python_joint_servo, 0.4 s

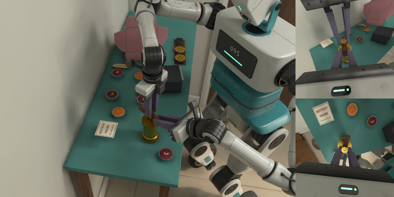R joints 109 17 -100 87 -72 86 134, 467 -41 163, 0 0 -100, -91 -42 0, 26. L joints 41 42 -44 119 -102 54 -17, 455 -1 143, 27 -82 -50, -95 -31 0, 19. Torso joints 317. Base. Camera 859 624 1025, -34 -61 -72, -88 48 1
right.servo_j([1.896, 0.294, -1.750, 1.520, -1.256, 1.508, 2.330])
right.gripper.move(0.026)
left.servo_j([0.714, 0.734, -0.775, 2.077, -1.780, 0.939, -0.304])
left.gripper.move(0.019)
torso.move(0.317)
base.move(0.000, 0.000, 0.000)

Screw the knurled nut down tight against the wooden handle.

right.servo_j([1.899, 0.293, -1.749, 1.518, -1.253, 1.512, 2.336])
right.gripper.move(0.036)
left.servo_j([0.710, 0.743, -0.770, 2.088, -1.781, 0.938, -0.295])
left.gripper.move(0.040)
